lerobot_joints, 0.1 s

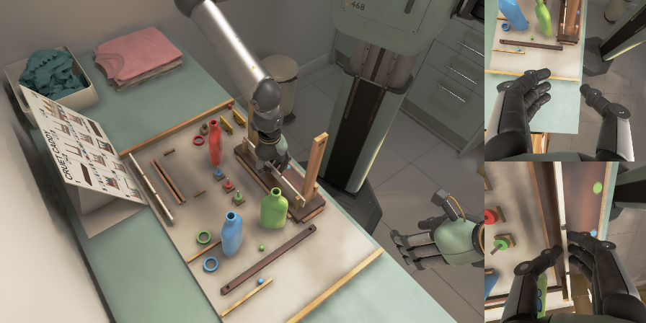R joints 88 24 -117 104 -62 -2 7, 425 -94 89, -12 5 -99, -94 32 12, 7, tips 0 -13 145, 23 11 147, 0 11 147, -23 11 147. L joints 110 51 -119 80 -73 47 103, 544 298 310, -18 -51 -84, -95 30 3, 46, tips 0 33 144, 23 -31 146, 0 -31 146, -23 -32 146. Torso joints 842. Base. Camera 978 204 949, -48 -36 -80, -59 81 -1
{"right_j1.pos": 87.6, "right_j2.pos": 24.2, "right_j3.pos": -117.2, "right_j4.pos": 104.1, "right_j5.pos": -61.7, "right_j6.pos": -1.9, "right_j7.pos": 7.3, "right_grip.pos": 5, "right_thumb_x.pos": 0.0, "right_thumb_y.pos": -13.4, "right_thumb_z.pos": 144.6, "right_index_x.pos": 23.0, "right_index_y.pos": 11.0, "right_index_z.pos": 146.8, "right_middle_x.pos": 0.0, "right_middle_y.pos": 11.0, "right_middle_z.pos": 146.8, "right_ring_x.pos": -23.0, "right_ring_y.pos": 11.1, "right_ring_z.pos": 147.0, "left_j1.pos": 110.4, "left_j2.pos": 51.0, "left_j3.pos": -119.2, "left_j4.pos": 80.1, "left_j5.pos": -73.3, "left_j6.pos": 46.8, "left_j7.pos": 103.1, "left_grip.pos": 37, "left_thumb_x.pos": 0.0, "left_thumb_y.pos": 33.1, "left_thumb_z.pos": 144.3, "left_index_x.pos": 23.0, "left_index_y.pos": -31.3, "left_index_z.pos": 146.4, "left_middle_x.pos": 0.0, "left_middle_y.pos": -31.1, "left_middle_z.pos": 146.2, "left_ring_x.pos": -23.0, "left_ring_y.pos": -31.7, "left_ring_z.pos": 146.5, "t1.pos": 842.3, "forward.pos": 0.0, "left.pos": 0.0, "turn_left.pos": 0.0}

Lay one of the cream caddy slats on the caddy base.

{"right_j1.pos": 88.4, "right_j2.pos": 24.4, "right_j3.pos": -116.6, "right_j4.pos": 105.0, "right_j5.pos": -62.5, "right_j6.pos": -1.4, "right_j7.pos": 8.1, "right_grip.pos": 14, "right_thumb_x.pos": 0.0, "right_thumb_y.pos": -18.0, "right_thumb_z.pos": 145.1, "right_index_x.pos": 23.0, "right_index_y.pos": 15.3, "right_index_z.pos": 146.9, "right_middle_x.pos": 0.0, "right_middle_y.pos": 15.3, "right_middle_z.pos": 146.9, "right_ring_x.pos": -23.0, "right_ring_y.pos": 14.9, "right_ring_z.pos": 147.0, "left_j1.pos": 110.4, "left_j2.pos": 51.1, "left_j3.pos": -119.2, "left_j4.pos": 80.2, "left_j5.pos": -73.3, "left_j6.pos": 46.8, "left_j7.pos": 103.1, "left_grip.pos": 37, "left_thumb_x.pos": 0.0, "left_thumb_y.pos": 33.1, "left_thumb_z.pos": 144.3, "left_index_x.pos": 23.0, "left_index_y.pos": -30.7, "left_index_z.pos": 146.4, "left_middle_x.pos": 0.0, "left_middle_y.pos": -31.1, "left_middle_z.pos": 146.2, "left_ring_x.pos": -23.0, "left_ring_y.pos": -31.9, "left_ring_z.pos": 146.5, "t1.pos": 842.4, "forward.pos": 0.0, "left.pos": 0.0, "turn_left.pos": 0.0}
